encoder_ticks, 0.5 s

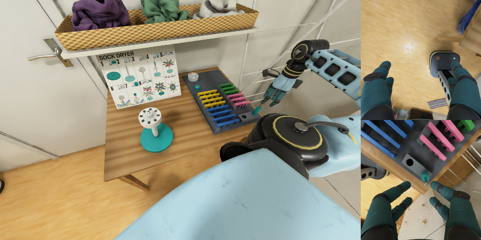R joints 85 128 -86 98 -86 89 -138, 177 -641 161, 0 1 -100, 32 -95 -1, 37, tips 19 -27 131, 19 27 131, -19 26 131, -19 -26 131. L joints 22 103 -10 123 -74 93 -60, 353 377 237, 0 0 -100, 0 -100 0, 112, tips 19 66 131, 19 -66 131, -19 -66 131, -19 66 131. Torso joints 631. Base. Head -38 54. Camera 108 -46 572, 46 -36 -81, -62 -79 0
3012,3503,1067,3169,1068,3066,478,37,19,-27,131,19,27,131,-19,26,131,-19,-26,131,2296,3215,1931,3443,1210,3112,1362,112,19,66,131,19,-66,131,-19,-66,131,-19,66,131,631,0,0,2048,1616,2663

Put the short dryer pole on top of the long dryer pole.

3050,3473,911,3105,1032,2942,426,37,19,-26,131,19,27,131,-19,26,131,-19,-27,131,2295,3216,1928,3444,1209,3109,1362,112,19,66,131,19,-66,131,-19,-66,131,-19,66,131,633,0,0,2048,1617,2663
